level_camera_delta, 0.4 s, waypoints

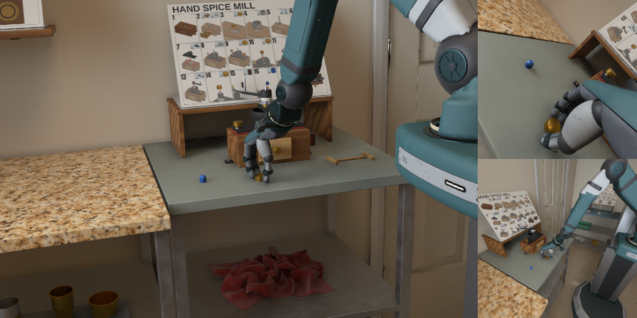R 30 418 1301, -1 100 0, -55 0 84, 30, tips 15 24 125, 21 69 126, 4 69 125. Base. Camera 1273, -1 28 96, 100 5 0

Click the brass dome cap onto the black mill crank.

R500501500500500500476t500508500i500491500m500491500
